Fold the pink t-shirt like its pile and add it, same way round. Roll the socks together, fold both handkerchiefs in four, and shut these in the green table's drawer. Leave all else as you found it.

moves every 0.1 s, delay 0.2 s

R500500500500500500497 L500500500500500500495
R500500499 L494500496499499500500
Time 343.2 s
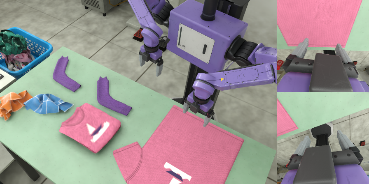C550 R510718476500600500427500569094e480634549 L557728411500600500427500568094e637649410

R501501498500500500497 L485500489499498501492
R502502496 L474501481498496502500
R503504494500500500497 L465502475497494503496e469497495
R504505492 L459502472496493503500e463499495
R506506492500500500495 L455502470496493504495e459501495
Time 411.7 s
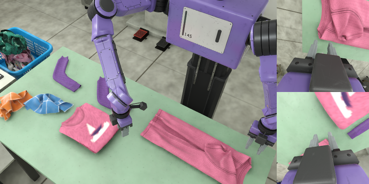C550 R478729395500600500456500590035e462628464 L611734375492599488417500555036e582603388

R502500499 L498500499500501500500 B500500505
R503500497500499500500 L498500499 B500500508
R505500495 L497500499 B500500511
R505500495500498500500 L495500498500501500500 B500500513
R505500495 L493500498500502500500 B500500515
R504500496 L490500497500503500500 B500500517
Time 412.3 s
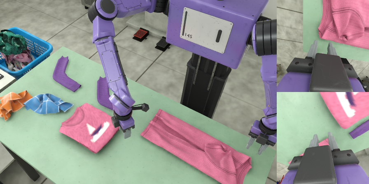C550 R482729392500600500453500588035e463628459 L613734375493599488416500554036e585603389

R504500496500499500500 L489500497500503500500 B500500519
R504500497 L487500496500503500500 B500500521
R504500497 L486500496500504500500 B500500522
R504499497499499500500 L484500495500504500500 B500500523
L483499495500505500500 B500500523
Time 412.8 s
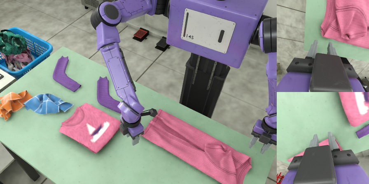C550 R490729384500600500445500584035e467629449 L615734376493599488415500552036e590602391

R502499498 L481499494500505500500 B500500524
R501500499 L481499494500505500500 B500500524
L480500493500505500500 B500500524
L480500493500505501500 B500500524
L480500493500505500500 B500500523
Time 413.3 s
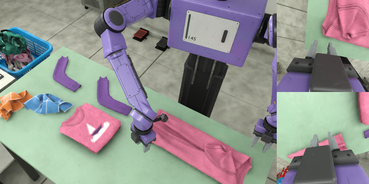C550 R501729376500600499438501578035e471629439 L617734377493599488414501551036e597600395

R499500501 L480500494500505500500e497498503 B500500522
R498500501 L481500494500505500500e496498503 B500500520
R497500502 L482500494500505500500e498498502 B500500519
R497500502 L482500494500505501500e500498502 B500500517
R497500502500501500500 L484500494500504500500 B500500515
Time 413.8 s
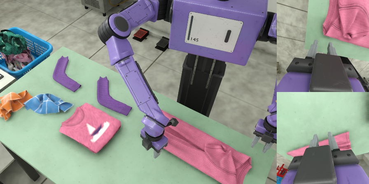C550 R510729370500600499432501573035e475629431 L617734377493599488414501551036e603599398

R496500502 L485500495500504500500 B500500513
R495500503 L487499495500503500500 B500500510
R495500503500501500500 L488499497500503501500 B500500508
R494500504500502500500 L490500497 B500500505
R494499503 L492500498500502500500
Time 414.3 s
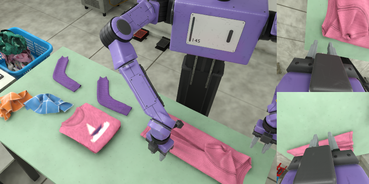C550 R514729368500600499429501570035e476628428 L615734376493599488415500552036e608598399

R494499503 L493500498500502500500
R495500503500501500500 L495499498
L496500499500501500500
R498500501
L499500500
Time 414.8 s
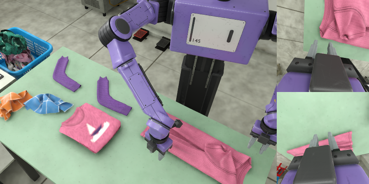C550 R512729369500600499430501571035e475627428 L613734375492599488416500554036e609598399

hold
hold
hold
hold
R501500500 L499500500 B500500502
R502500499 L498500499500501500500 B500500505
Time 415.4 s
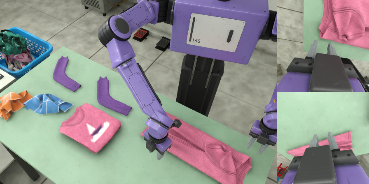C550 R512729369500600499430501572035e475627429 L612734375493599488416500554036e609598399

R504500498500499500500 L497500499 B500500509
R506500497500498500500 L496500499500501500500 B500500511
R507500497 L495500498500501500500 B500500514
R507500497 L493500498500502500500 B500500516
R506500497500499500500 L491500497500503500500e500500500 B500500517
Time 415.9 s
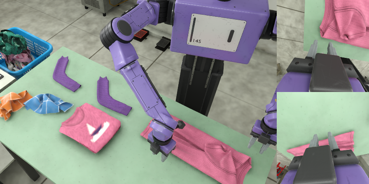C550 R517729366500600499427501568035e478628425 L614734376493599488415500553036e612598400

R505499498 L488500496500503500500e488502503 B500500517
R503500499500499500500 L487500495500503500500e480503505 B500500518
R502500499500499500500 L485499495500503500500e479503506 B500500519
L485499495500504500500 B500500518
L485500495500504500500 B500500517
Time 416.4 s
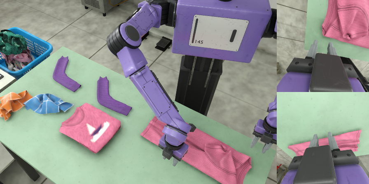C550 R527729361500600499422501562035e484628417 L616734377493599488414500551036e613599404

R499499501 L486500496500504500500 B500500515
R497500501 L486500496500504500500e491502502 B500500513
R495500502500501500500 L487500496500503500500 B500500510
R494500502 L488500496500503500500 B500500508
R494500503500502500500 L490500497
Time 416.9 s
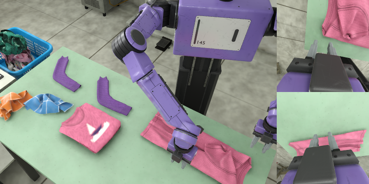C550 R533729359500600499419500558035e488628413 L616734376493599488414500552036e612600407

R493500502 L492500497500502500500e497501501
R493500502500502500500 L494500498500502500500
R494499502 L495500499
R496499502 L497499499
hold
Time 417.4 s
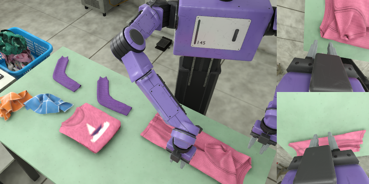C550 R531729360500600499420500560035e486627413 L613734376493599488416500554036e610600408

hold
L500500500
R501500500
hold
R501500500
hold
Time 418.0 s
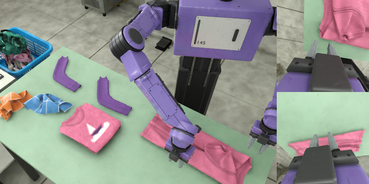C550 R531729360500600499420500560035e486627413 L613734375493599488416500554036e609600408

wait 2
L496503501500501500500
L487508502499504501500
L474513503498507502500e517507487
L461516504498510502500e526511482
L452516505497511502500e532516478
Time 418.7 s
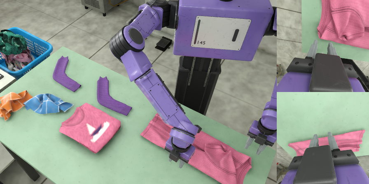C550 R531729360500600499420500560035e486627413 L608736376491599488418500557036e612602406

L445511503496512502500e539521476
L445503501497511502500e545525476
L449494498498509501500e549529478
L458485493500507500500e549531482
L469479489501506499500e546530487
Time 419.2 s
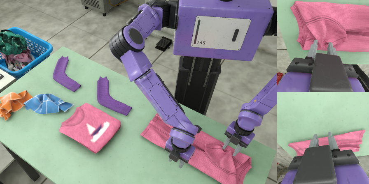C550 R531729360500600499420500560035e486627413 L585740377487598486429501570036e628611396

L481476486502505498500e542528491
L491477486503504498500e537524495
L499481487503503498500e528521497
L502487491e520514499
L502493495501502499500
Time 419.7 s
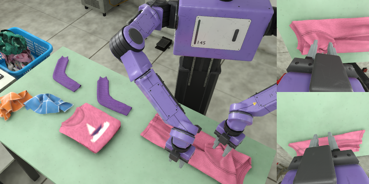C550 R531729360500600499420500560035e486627413 L577731372489599490434500575036e646623392

hold
hold
hold
hold
hold
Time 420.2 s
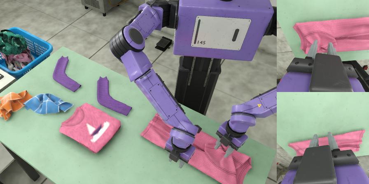C550 R531729360500600499420500560035e486627413 L577729371490599491436500577036e649625392

B500500505
B500500520
B500500539
L502500500 B500500554
R504499500 L503500500500499501500 B500500562
R503500500 B500500562
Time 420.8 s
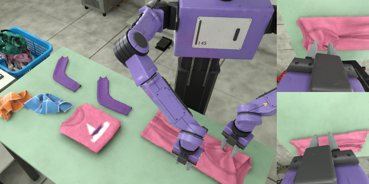C550 R543729356500600499414501552035e493627405 L588729371491599490429500570036e657625399

B500500556
B500500542
B500500524
R497500500
L498500500
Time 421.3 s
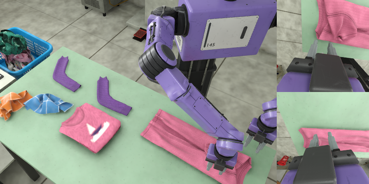C550 R568729352500600500407500536035e510627391 L609729375492599488417500556036e672625415

hold
L499500500
hold
hold
R508504498501502500500 L500504501
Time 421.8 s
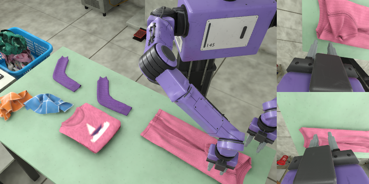C550 R567729352500600499407500536035e509627391 L608729375492599488417500556036e672625414

R516508496502505499500 L499509501
R525513494502508499500 L499515501
R530516493502509499500 L499518500
R532518492502510499500 L499520501
R531519493503510498500 L499521501
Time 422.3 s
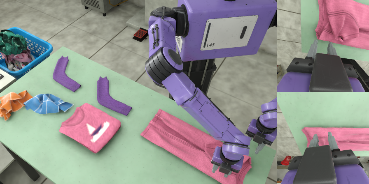C550 R574733350501600502410500543035e517631390 L608733375492599488417500556036e670627413

R528520494502509498500e527528500 L499522501e497516496
R524520494502507499500e524528502 L499521501e500512498
R518520496501505499500 L499520501e495515496
R512519497 L500519501e496512497
R506519499500502499500 L500518501
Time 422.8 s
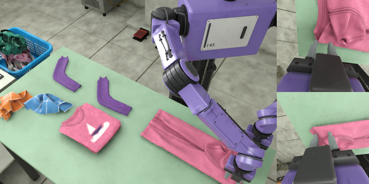C550 R587742347503600506416499554035e530643390 L608743375492599488417500556036e668633411

R503519499 L500517500
R500519500 L500517500
R500519500 L500516500
R500517500 L500514501
R500514500 L500510500
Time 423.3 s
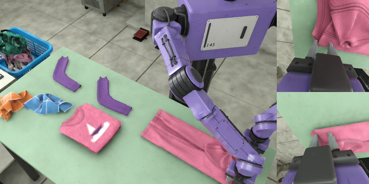C550 R588750347504600506417500556035e534651391 L608751376492599489417500556036e666638410

R500508500 L500506500500500500497
L500503500500500500509
hold
hold
hold
